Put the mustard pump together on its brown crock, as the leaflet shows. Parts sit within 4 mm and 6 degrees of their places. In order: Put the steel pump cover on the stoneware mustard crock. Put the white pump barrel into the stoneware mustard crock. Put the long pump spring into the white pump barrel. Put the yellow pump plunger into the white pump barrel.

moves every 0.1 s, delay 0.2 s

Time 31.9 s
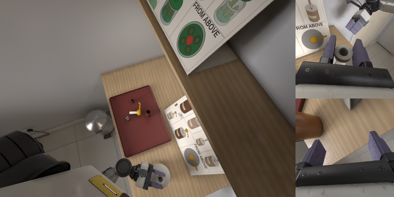C569 R565698192473574561589544486094e508642128 L516670219595509472471500404037e408639189 E533569

L499521500
L500515500
L500510500
L500505500
hold
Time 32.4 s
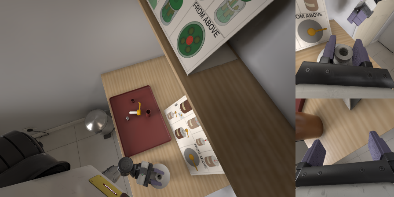C569 R565698192473574561589544486094e508642128 L516682219595509472471500404037e410642192 E533569

hold
L500501500500500499513
hold
hold
hold
hold
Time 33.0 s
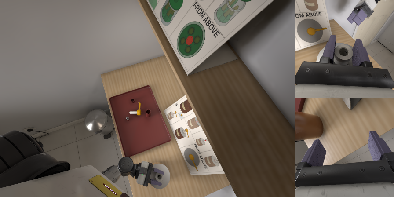C569 R565698192473574561589544486094e508642128 L516683219595508471471500404037e410643193 E533569

hold
L497493501
L491483502
L483477510500498502500
L477477522499495505500e480488493
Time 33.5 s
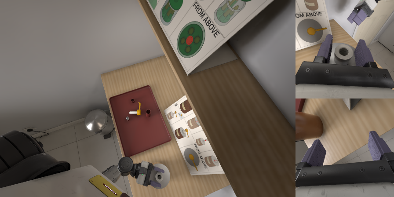C569 R565698192473574561589544486094e508642128 L516683219596508471471500404050e409643193 E533569

L475482532498491508500e484488492
L476491536497488511500
L478498538497487513500
L479502539497486513500
L479504540497486512500
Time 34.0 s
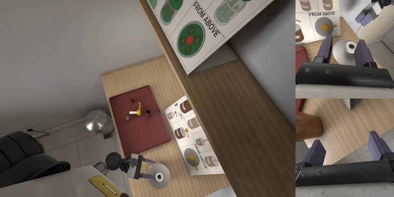C569 R565698192473574561589544486094e508642128 L504672232597519483484494401050e400637189 E533569

L479506540496486513500
L479508539497486513500e515502494
L479509538497486513500
L479511539497486513500
L480512539497486513500
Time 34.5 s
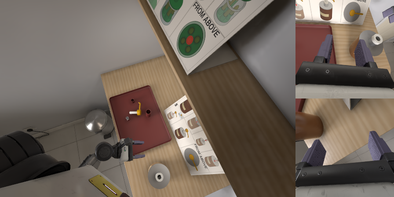C569 R565698192473574561589544486094e508642128 L493674251592540503509488401050e403636187 E533569

L480513538497487513500
L479515537497487513500
L479517537497486513500e511514516
L480519536497486513500e509515519
L480521535497486514500e518515518
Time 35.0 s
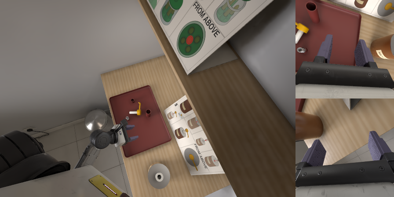C569 R565698192473574561589544486094e508642128 L481681274574563523539488409050e414641189 E533569

L482524533496486513500e526514516
L483527531497487513500e520514519
L484530529497488513500e510513523
L488530523498490510500e508511520
L494527516499494506500e509507514
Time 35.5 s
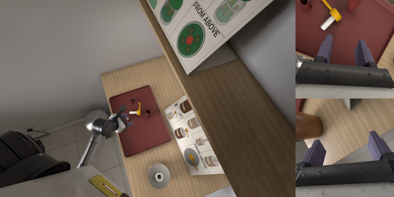C569 R565698192473574561589544486094e508642128 L470694293549580535563495423050e422649199 E533569

L498519507499497503500e507504508
L499508502
hold
L500500500
L501500500
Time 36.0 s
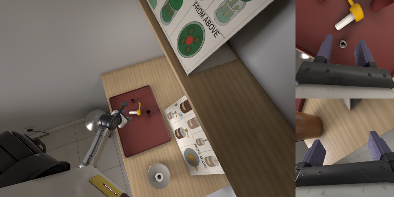C569 R565698192473574561589544486094e508642128 L467705300536586537571500430050e425653206 E533569

hold
hold
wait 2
L502510502
L504519504
L504519504
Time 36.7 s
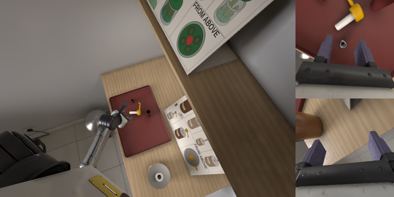C569 R565698192473574561589544486094e508642128 L467705300536586537571500430050e425653206 E533569

L502515502
L501508501
hold
L500500500
hold
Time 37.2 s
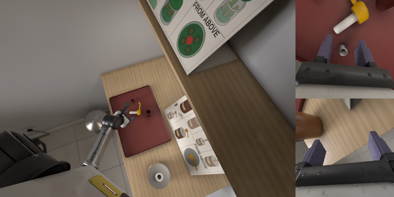C569 R565698192473574561589544486094e508642128 L468714302536586537571500430050e427654209 E533569

hold
hold
L500500500500500500460
L500500500500500500460
L500500500500500500460
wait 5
L500500500500500500460
L500500500500500500466
hold
hold
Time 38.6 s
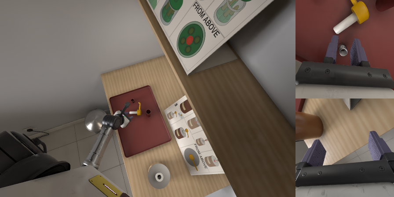C569 R565698192473574561589544486094e508642128 L468714302536586537571500430025e427654209 E533569

hold
hold
L500494500
L500482500
L503469495500502500500e496497493
L508460487500506500500
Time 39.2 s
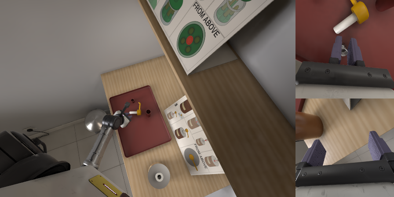C569 R565698192473574561589544486094e508642128 L468713302536586537571500430016e427654209 E533569

L513458479500510500500
L518461472500514499500
L521464466500516500500e488493487
L522468462499517500500e488492487
L524471460499518500500e492491487
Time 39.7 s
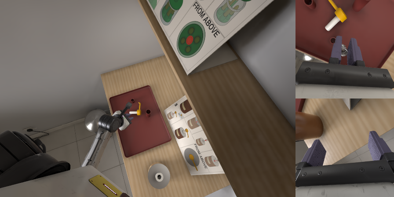C569 R565698192473574561589544486094e508642128 L472694295540586533563501423016e424651202 E533569

L526474458500518499500e495491486
L526478457500517499500e496492486
L527481455499517500500e492494491
L527483455499517500500e489495496
L527486455499517500500e489497499
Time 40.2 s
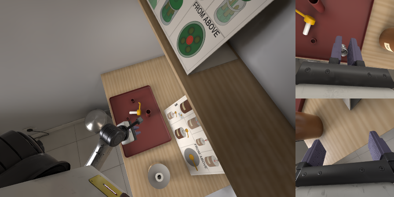C569 R565698192473574561589544486094e508642128 L486677271549585518533501405016e420646195 E533569

L527488453500517500500e495497497
L527490453500517500500e501496493
L527493452499517499500e505496492
L528495452499517499500e504501499
L527498453499516500500e504503502
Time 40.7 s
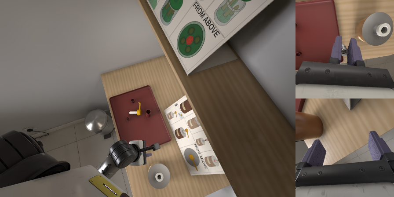C569 R565698192473574561589544486094e508642128 L501669246551586501502501400016e417644192 E533569

L525502456500515500500e505504506
L521506462500512500500e504504506
L515511474500506500500e503502502
L509511486499502500500
L503506495499501500500
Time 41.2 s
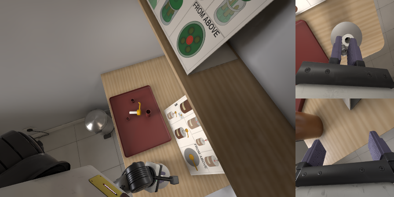C569 R565698192473574561589544486094e508642128 L515669222549586487474500404016e420645192 E533569

L500501499
hold
hold
hold
hold
L500500501
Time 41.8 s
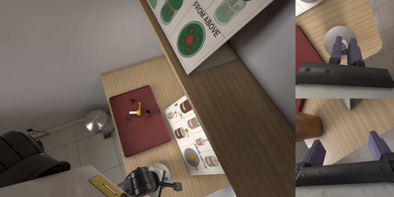C569 R565698192473574561589544486094e508642128 L517672218549586485471500404016e420645192 E533569

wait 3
L500501500500500499500
L499502501
L499504501501500499500
L499505500501500498500
L499505500
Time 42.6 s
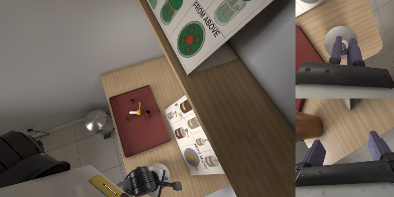C569 R565698192473574561589544486094e508642128 L517672218550585485472500404016e420645193 E533569

L499505501
L501505501
L500506500
L500506499
L500505500
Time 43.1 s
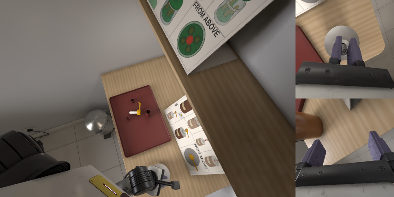C569 R565698192473574561589544486094e508642128 L516675219551585486472501404016e418645194 E533569

L500505500
L500505500
L500506500
L500506500
L500505500
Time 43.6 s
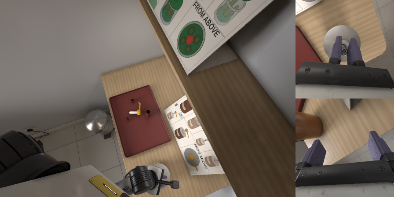C569 R565698192473574561589544486094e508642128 L516678219551585486472501404016e417645194 E533569

L500505500
L500504500
hold
hold
hold
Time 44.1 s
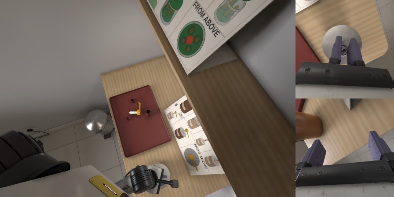C569 R565698192473574561589544486094e508642128 L517681219551585486472501404016e417646194 E533569

L500500500500500500526
hold
hold
hold
hold
hold
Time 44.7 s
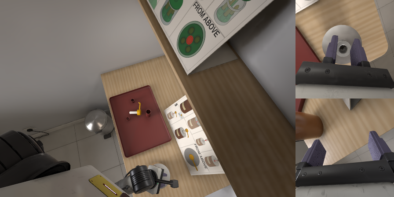C569 R565698192473574561589544486094e508642128 L517681219551585486472501404030e417646194 E533569

L498494500
L496482501e498498499
L492474508502502501500e499501502
L487473521505505503500e501506510
L484479530509507505500e502512519
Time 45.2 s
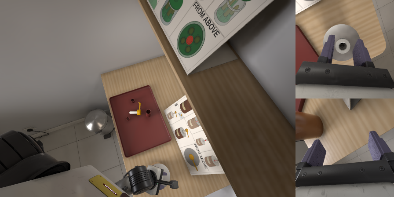C569 R565698192473574561589544486094e508642128 L515676219551585486471501404042e417645194 E533569

L484489534512509507500e502515526
L485497534513511508500e502516530
L486501535513511508500e500515533
L486503535513511507500e498513534
L486504535513511507500e495511535
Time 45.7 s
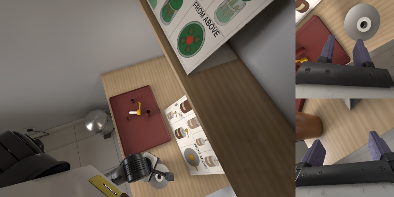C569 R565698192473574561589544486094e508642128 L507669236540592496455516412042e417651205 E533569

L486505534513511508500e494509536
L486507534514511508500e492507536
L486508534514511508500e490505535
L486509534513511507500e488503534
L487510533513511507500e487501534
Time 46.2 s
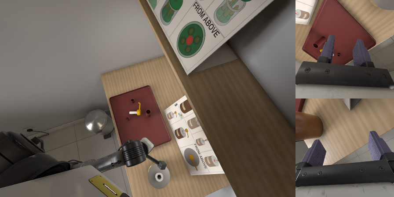C569 R565698192473574561589544486094e508642128 L499672255527595513435528429042e414657224 E533569

L487511533513511508500e486499533
L488513533513511508500e485497531
L488514532513510507500e484495530
L488515531513511507500
L489516530513511507500
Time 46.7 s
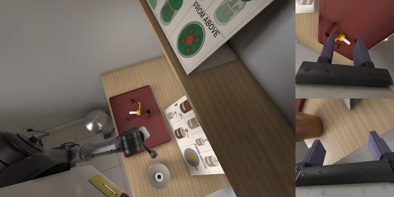C569 R565698192473574561589544486094e508642128 L492678273518593532418532453042e407657243 E533569

L490517530513511507500
L490519529513511507500
L490521528514511508500
L491522525514511508500e490493520
L492524524513511507500
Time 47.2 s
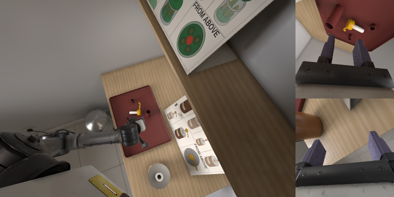C569 R565698192473574561589544486094e508642128 L486688290515585551407529479042e399653256 E533569

L493526524512510506500
L495526520510508505500
L498524514506505503500
L499517509502502502500
L500508503
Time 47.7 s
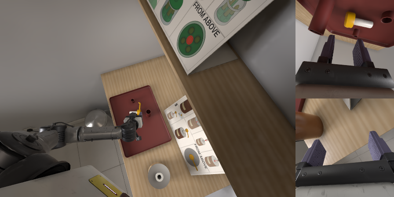C569 R565698192473574561589544486094e508642128 L483701302516574566402519502042e396650264 E533569

L500502500500500500500
hold
hold
hold
L502508504
L503516507e507501505
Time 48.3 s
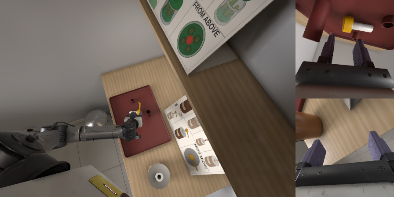C569 R565698192473574561589544486094e508642128 L483705304515573566402518503042e397651265 E533569

L503519508
L502518508
L501516505
L501512504
hold
